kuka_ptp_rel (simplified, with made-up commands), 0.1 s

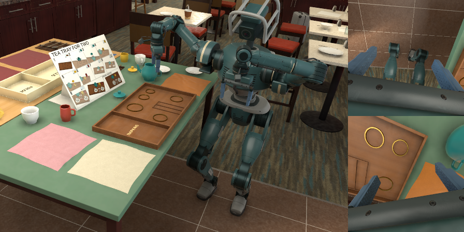R joints 51 122 -34 125 -61 95 -119, 231 -441 156, 0 0 -100, -73 -69 0, 110. L joints 120 29 -94 99 -62 96 -109, 408 84 189, 0 0 -100, 0 -100 0, 110. Torso joints 260. Base. Camera 1682 444 810, -77 -40 -49, -49 87 8

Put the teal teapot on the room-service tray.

R: PTP_REL {A1 1.63, A2 2.55, A3 -2.99, A4 -0.32, A5 -0.05, A6 -0.65, A7 0.15}
